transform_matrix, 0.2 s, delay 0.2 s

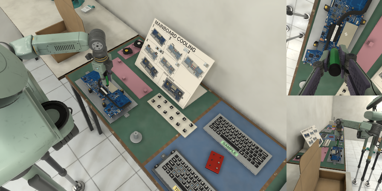R 537 162 149, 0 0 -100, 92 39 0, 20. Base. Camera 227 -493 974, 38 45 -81, 76 -65 0
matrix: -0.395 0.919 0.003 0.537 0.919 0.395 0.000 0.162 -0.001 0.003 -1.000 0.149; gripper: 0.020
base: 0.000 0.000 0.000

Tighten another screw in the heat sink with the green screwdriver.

matrix: -0.202 0.979 0.003 0.537 0.979 0.202 -0.001 0.161 -0.002 0.003 -1.000 0.144; gripper: 0.000
